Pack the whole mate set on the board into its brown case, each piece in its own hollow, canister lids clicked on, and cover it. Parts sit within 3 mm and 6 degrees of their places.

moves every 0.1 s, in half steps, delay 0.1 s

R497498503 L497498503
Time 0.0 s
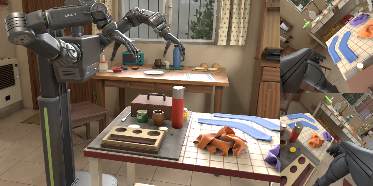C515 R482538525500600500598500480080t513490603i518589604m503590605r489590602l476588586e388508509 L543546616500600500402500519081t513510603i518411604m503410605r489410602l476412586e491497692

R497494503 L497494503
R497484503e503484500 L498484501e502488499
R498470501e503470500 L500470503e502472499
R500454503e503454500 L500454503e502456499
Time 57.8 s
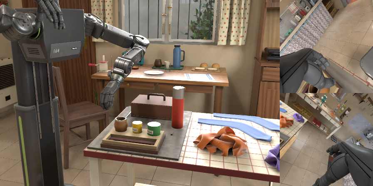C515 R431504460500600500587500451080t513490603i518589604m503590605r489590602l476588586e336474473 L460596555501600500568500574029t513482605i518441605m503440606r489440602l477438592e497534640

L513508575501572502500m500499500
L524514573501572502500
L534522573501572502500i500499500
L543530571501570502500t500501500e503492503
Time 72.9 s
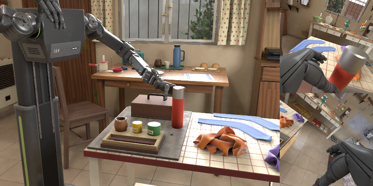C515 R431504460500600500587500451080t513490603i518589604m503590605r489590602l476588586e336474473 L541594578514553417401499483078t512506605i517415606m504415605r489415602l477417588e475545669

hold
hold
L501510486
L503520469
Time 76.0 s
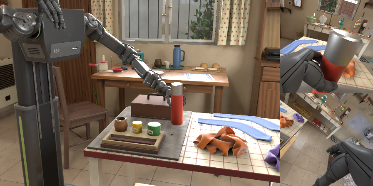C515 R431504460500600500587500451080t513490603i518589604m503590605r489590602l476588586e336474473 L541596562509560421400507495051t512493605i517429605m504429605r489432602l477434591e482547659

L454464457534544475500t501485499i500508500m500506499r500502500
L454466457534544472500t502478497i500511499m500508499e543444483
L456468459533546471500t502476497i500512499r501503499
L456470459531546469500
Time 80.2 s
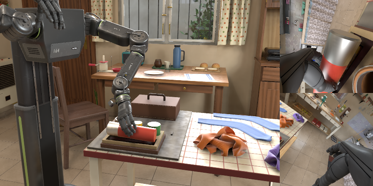C515 R431504459500600500587500451080t513490603i518589604m503590605r489590602l476588586e336474473 L490609511552584486527500596051t513492604i517429605m504429605r490433602l477434591e496529596

L498518501t499482498e491532505
L498524501i500509499m500506499
L498528504
L498520504t499483498r500502500
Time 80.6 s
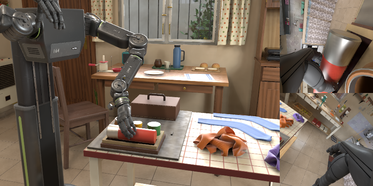C515 R431504459500600500587500451080t513490603i518589604m503590605r489590602l476588586e336474473 L490613510555582485527499596051t513492604i518429605m504429605r490433602l477434591e495534597

hold
hold
Lt500484498
hold
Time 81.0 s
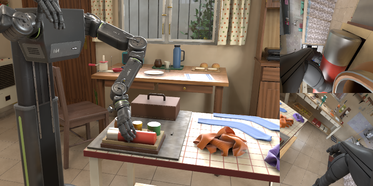C515 R431504460500600500587500451080t513490603i518589604m503590605r489590602l476588586e336474473 L490615510555582485527500596052t512493604i518428605m503429605r489432603l477434591e494535597

hold
L500500503t500492500i500504500m500503500r500501500
Lt500499500i500499500m500500501r500500501
Lt500501500m500499500r500499500l500499500
Lt500501500i500498500m500498500r500498500l500498500
Lt500502500i500498500m500498499r500498499l500497500
Lt500503500i500497500m500497500r500497500l500496500
Lt500506500i500495500m500495500r500490500l500490499
Lr500491500l500489498
Lt500503500i500497500m500497500l500493498
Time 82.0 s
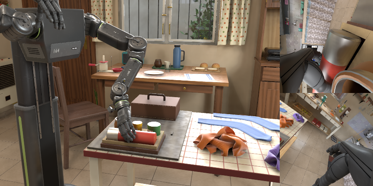C515 R431504460500600500587500451080t513490603i518589604m503590605r489590602l476588586e336474473 L490615511555582485527499596063t512499604i518423605m503423605r489424603l477424591e494535597

hold
L500486503
L500468503
L500442503
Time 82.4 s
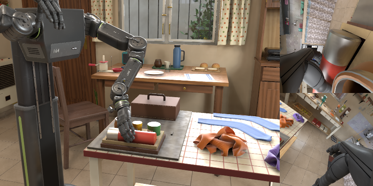C515 R431504459500600500587500451080t513490603i518589604m503590605r489590602l476588586e336474473 L490614511555582485527499596066t512501604i518421605m503422605r489421602l477420590e495534597

L501422502
L498412501
L500416503
L498434501
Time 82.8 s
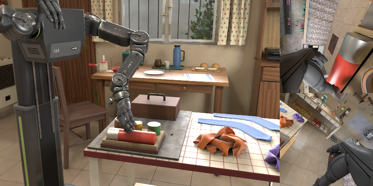C515 R431504460500600500587500451080t513490603i518589604m503590605r489590602l476588586e336474473 L490601510555582485527500596066t512501604i518421605m503422605r489421602l477420589e499525599

L500460503
hold
hold
hold
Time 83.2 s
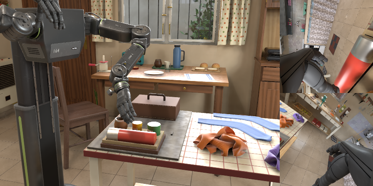C515 R431504460500600500587500451080t513490603i518589604m503590605r489590602l476588586e336474473 L490595511555582485527499596066t512501604i518421605m503422605r489421602l477420589e499521599

L500468503
L500434503
L500402503e510426502
L500390503e509412505
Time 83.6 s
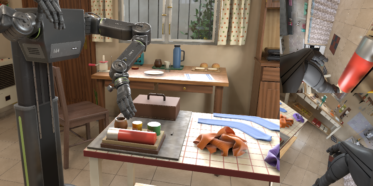C515 R431504460500600500587500451080t513490603i518589604m503590605r489590602l476588586e336474473 L490586510555582485527500596066t512501604i518421605m503422605r489421602l477420589e501515600

L500384503e504406505
L498384501e502410512
L498390501e497414513
L500404503e494430508
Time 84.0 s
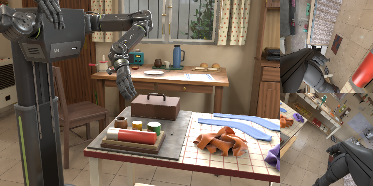C515 R431504460500600500587500451080t513490603i518589604m503590605r489590602l476588586e336474473 L490567510555582485527500596066t512501604i518421605m503422605r489421602l477420589e501499602

L500436503e495452507
Le497476503
hold
hold
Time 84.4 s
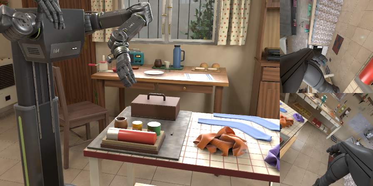C515 R431504460500600500587500451080t513490603i518589604m503590605r489590602l476588586e336474473 L490559510555582485527500596066t512501604i518421605m503422605r489421602l477420589e501493603

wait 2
L498498504
L508496506497494503500
L531490513493482511500e511518530
L570482528491464523500e520542559
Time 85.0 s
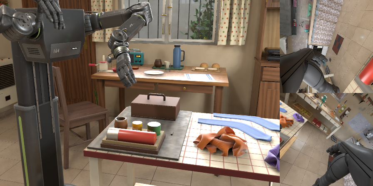C515 R431504459500600500587500451080t513490603i518589604m503590605r489590602l476588586e336474473 L490559511554583485526500597066t512501604i518421605m503422605r489421602l477420589e501494604

L614478554486446537500e524564592
L659480592484428547500e522584627
L690490639484416552500e509590659
L705500689486408555500e490584671
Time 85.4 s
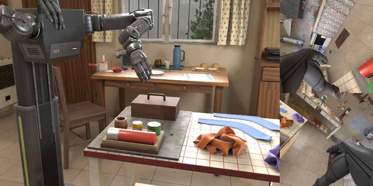C515 R431504459500600500587500451080t513490603i518589604m503590605r489590602l476588586e336474473 L510556521538592493492510599067t512501604i518421605m503422605r489421602l477420589e504506624

L696510730489406553500e470572675
L672512750493412545500e454554665
L635510743495424535500e448534641
L595506710498440525500e451516610
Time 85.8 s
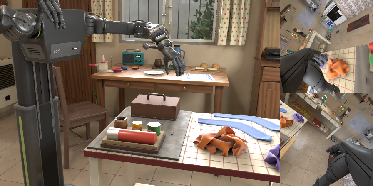C515 R431504460500600500587500451080t513490603i518589604m503590605r489590602l476588586e336474473 L541557559510599500440506580067t512501604i518421605m503422605r489421602l477420589e497516653

L558500649500458516500e461506576
L527498584502476509500e479502538
L509498534
hold
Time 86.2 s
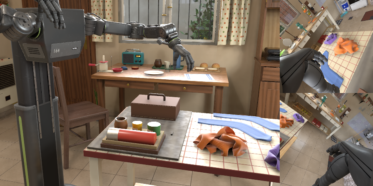C515 R431504460500600500587500451080t513490603i518589604m503590605r489590602l476588586e336474473 L550558584500600500423500563067t512501604i518421605m503422605r489421602l477420589e492517662

L497498500500500500500
L497498500
hold
L494502505500504500500t500496500i500504500m500504500r500503500l500510502
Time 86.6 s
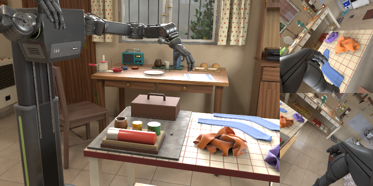C515 R431504460500600500587500451080t513490603i518589604m503590605r489590602l476588586e336474473 L550558584500600500422500563067t512501604i518421605m503422605r489421602l477420589e492517663

L486514517497520500500t500490500i500510500m500509500r500509500l500511502
L474526529494538499500t500488500i500512500m500512500r500511500l500510502
L466534541493554501500t500488500i500512500m500512500r500511500l500507500
L463536543492564499500t501494500i500503500m500501500l500503500
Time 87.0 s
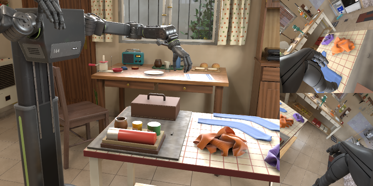C515 R431504460500600500587500451080t513490603i518589604m503590605r489590602l476588586e336474473 L547561587500600498435501576043t512489604i518434605m503434605r489432602l476433592e489517667

L459538541492568499500t500501500i500501500m500501500r500502500
L453540541490570500500t500498500i500502500m500503500r500503500l500501500
L445548543490570500500t501490498i500507499m500505499
L435556551490572500500t500499500i500501500m500501500r500501500
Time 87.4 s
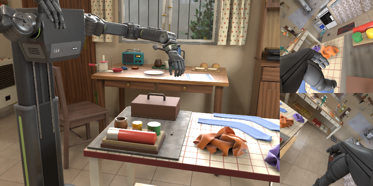C515 R431504460500600500587500451080t513490603i518589604m503590605r489590602l476588586e336474473 L539569594498600493470506595035t513484604i518438605m503437605r489436602l476435592e484518673

L424568562490572500500t500497500i500502500m500501500r500501500
L419574574490570500500t499502501i500498501
L421576580491566502500
L433572573493558501500t500501500i500499500
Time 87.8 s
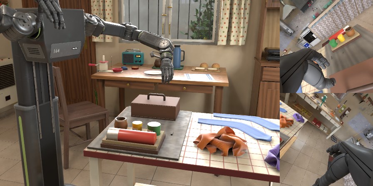C515 R431504460500600500587500451080t513490603i518589604m503590605r489590602l476588586e336474473 L526581605495599489511511599033t512483605i518437606m503438605r489437602l476435592e479519678

L455564552496542501500
L474552529496526501500
L489532512498514501500
L494514505
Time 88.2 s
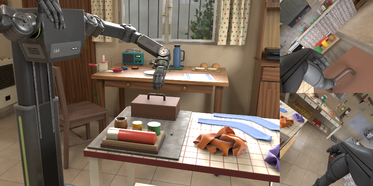C515 R431504460500600500587500451080t513490603i518589604m503590605r489590602l476588586e336474473 L520590612492599487530514594034t513484604i518437605m503438605r489437602l476435592e478521678

hold
hold
hold
hold
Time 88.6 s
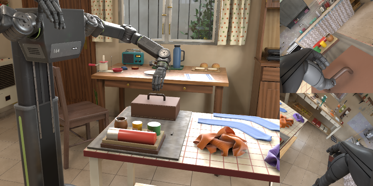C515 R431504460500600500587500451080t513490603i518589604m503590605r489590602l476588586e336474473 L520591612492599488531514594034t513484604i518437605m503438605r489437602l476435592e478522678

hold
hold
L499500498
hold
hold
L497498500
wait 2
L497524500
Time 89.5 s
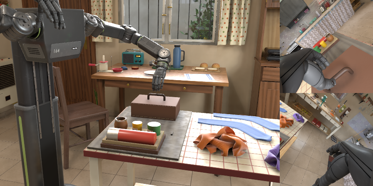C515 R431504460500600500587500451080t513490603i518589604m503590605r489590602l476588586e336474473 L520591612492599488531514594034t513484604i518437605m503438605r489437602l476435592e479522678

L496546501
L497562500
L497558503e507524484
L498540501e507516486
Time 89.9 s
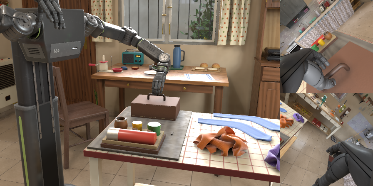C515 R431504460500600500587500451080t513490603i518589604m503590605r489590602l476588586e336474473 L520600612492599488531514594034t513484604i518437605m503438605r489437602l476435592e480526675

Le505504493
L497504500
hold
hold
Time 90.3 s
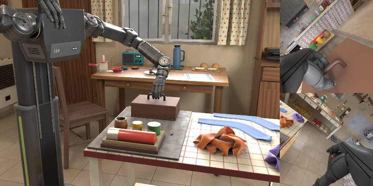C515 R431504460500600500587500451080t513490603i518589604m503590605r489590602l476588586e336474473 L520602612492599488531514594034t513484604i518437605m503438605r489437602l476435592e480526675

hold
Lt500495500i500505500m500505500r500506500l500506500
hold
Li500505500m500505500r500506500l501506500
Lt500496500i500505500m500505500r500506500l501505500
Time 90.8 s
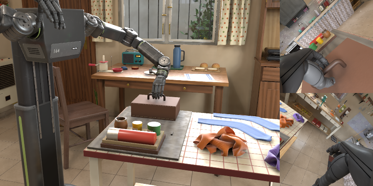C515 R431504460500600500587500451080t513490603i518589604m503590605r489590602l476588586e336474473 L520602612492599488531514594026t513480604i518442605m503442605r489442603l476440592e480526675

Lt500496500i500505500m500505500r500506500l500505500
Lt500496500i500505500m500505500r500506500l500505500
Lt500496500i500505500m500505500r500506500l500505500
Lt500496500i500505500m500505500r500506500l500505500
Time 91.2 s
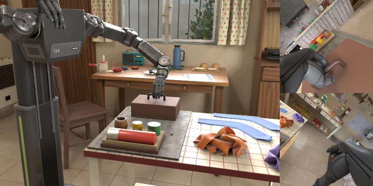C515 R431504460500600500587500451080t513490603i518589604m503590605r489590602l476588586e336474473 L520602612492599488531514594014t513475604i518448606m503449605r489450603l477447592e480526675

Lt500496500i500506500m500505500r500506499l500505500
Lt500496500i500506500m500505500r500506499l500505500
Lt500495500i500506500m500505500l500505500
Lt500495500i500505500m500505500r500502500l500504500
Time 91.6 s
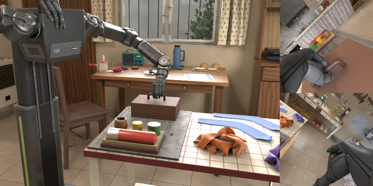C515 R431504460500600500587500451080t513490603i518589604m503590605r489590602l476588586e336474473 L520602612492599488531514594004t513471604i518454606m503454605r489457602l476452592e480526675

Lt500495500l501500500
Lt500498500i500504499m500501500r500502500l501501500
Lt500493497i499506498m500500499r500504500
Lt501488495i499508497m500501498
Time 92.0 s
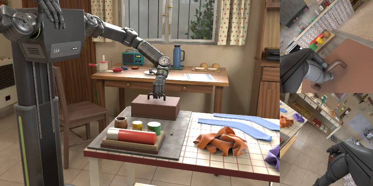C515 R431504460500600500587500451080t513490603i518589604m503590605r489590602l476588586e336474473 L520602612492599488531514594000t513470605i518456606m503458605r489459602l477454592e480526675

L498488501t501487495m500502498
L498468501t501489496l500502499
L493454485m500501500
L484452459
